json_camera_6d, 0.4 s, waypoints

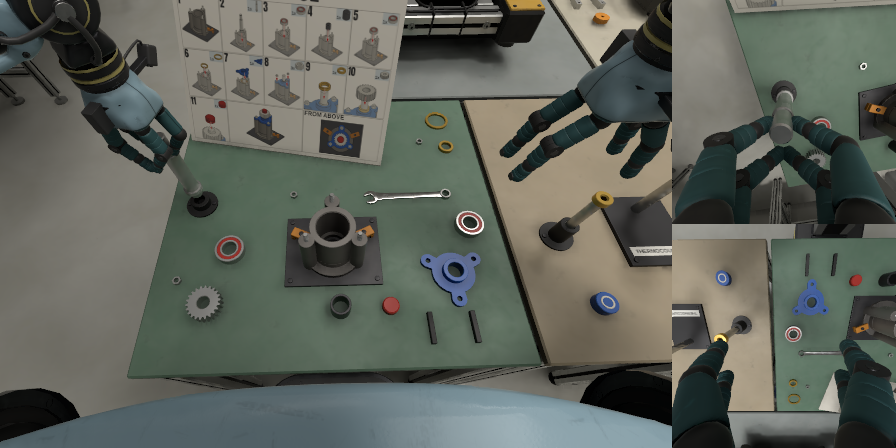R 280 -78 389, 0 49 87, -100 3 -1, 112, tips 19 -66 131, 19 66 131, -19 66 131, -19 -66 131. L -268 -103 492, 0 50 87, 97 19 -11, 13, tips 19 13 130, 19 -16 131, -19 -5 130, -19 5 130. Base. Camera 542, 0 -49 -87
{"right": {"position": [0.280, -0.078, 0.389], "rotation": [0.033, 0.869, -0.494, -0.999, 0.030, -0.012], "gripper": 0.112, "thumb": [0.019, -0.066, 0.131], "index": [0.019, 0.066, 0.131], "middle": [-0.019, 0.066, 0.131], "ring": [-0.019, -0.066, 0.131]}, "left": {"position": [-0.268, -0.103, 0.492], "rotation": [0.225, -0.845, 0.485, 0.974, 0.195, -0.112], "gripper": 0.013, "thumb": [0.019, 0.013, 0.130], "index": [0.019, -0.016, 0.131], "middle": [-0.019, -0.005, 0.130], "ring": [-0.019, 0.005, 0.130]}, "base": [0.000, 0.000, 0.000]}

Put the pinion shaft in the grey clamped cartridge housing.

{"right": {"position": [0.280, -0.078, 0.389], "rotation": [0.033, 0.869, -0.494, -0.999, 0.030, -0.013], "gripper": 0.112, "thumb": [0.019, -0.066, 0.131], "index": [0.019, 0.066, 0.131], "middle": [-0.019, 0.066, 0.131], "ring": [-0.019, -0.066, 0.131]}, "left": {"position": [-0.268, -0.115, 0.471], "rotation": [0.225, -0.846, 0.484, 0.974, 0.196, -0.111], "gripper": 0.000, "thumb": [0.019, -0.011, 0.117], "index": [0.019, 0.021, 0.107], "middle": [-0.019, 0.027, 0.105], "ring": [-0.019, -0.028, 0.105]}, "base": [0.000, 0.000, 0.000]}
